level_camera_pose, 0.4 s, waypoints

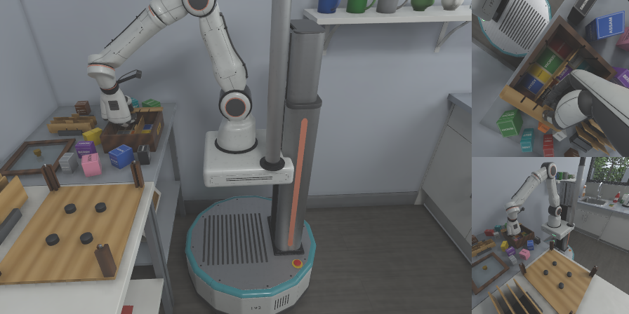R -456 577 1219, -6 50 86, 3 86 -50, 3, tips 21 51 176, 33 75 178, 9 76 177, -14 57 93, -30 56 84. Base. Camera 1441, -1 55 83, 100 1 0
R386644555494550586503586450003t500500500i500500500m500500500r500500500l500500500 B500500500

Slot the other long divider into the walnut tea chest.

R386643555494550586503586450000t503524492i498490496m499491496r500500493l501501493 B500499500
